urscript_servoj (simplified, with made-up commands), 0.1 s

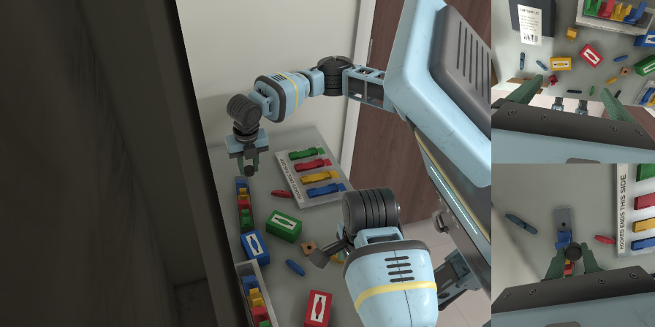R joints 82 66 -56 99 78 -95 115, 483 -420 104, 0 1 -100, -100 -7 0, 30. L joints 121 27 -77 120 -77 101 -85, 365 74 260, 0 0 -100, 0 -100 0, 110. Torso joints 428. Base. Camera 599 478 1012, -9 -71 -70, -98 18 -6
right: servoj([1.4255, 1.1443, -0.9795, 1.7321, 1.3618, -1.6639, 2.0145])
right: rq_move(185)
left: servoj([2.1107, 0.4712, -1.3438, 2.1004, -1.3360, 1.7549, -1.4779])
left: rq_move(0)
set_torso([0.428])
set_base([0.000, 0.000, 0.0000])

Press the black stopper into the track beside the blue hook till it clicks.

right: servoj([1.4286, 1.1301, -0.9883, 1.5860, 1.3353, -1.6276, 2.0240])
right: rq_move(206)
left: servoj([2.1125, 0.4706, -1.3426, 2.1000, -1.3343, 1.7562, -1.4773])
